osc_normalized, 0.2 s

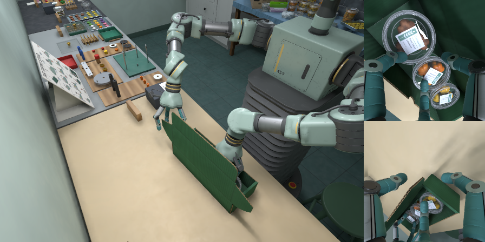R 589 -182 141, 36 23 -91, -93 -2 -37, 70, tips 0 -43 145, 37 21 146, -37 21 146. L 523 78 78, 24 1 -97, 97 6 24, 70, tips 0 43 145, 37 -21 145, -37 -21 145. Base. Camera 891 365 805, -39 -58 -72, -82 58 -2

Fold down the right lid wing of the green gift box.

[-0.166, 0.008, -0.001, 0.000, 0.000, 0.000, 0.01, 0.000, 0.000, 0.000, 0.000, 0.000, 0.000, 0.000, 0.000, 0.000, 0.000, 0.000, 0.000, 0.000, 0.000, 0.000, -0.01, 0.000, 0.000, 0.000, 0.000, 0.000, 0.000, 0.000, 0.000, 0.000, 0.000, 0.000, 0.000]
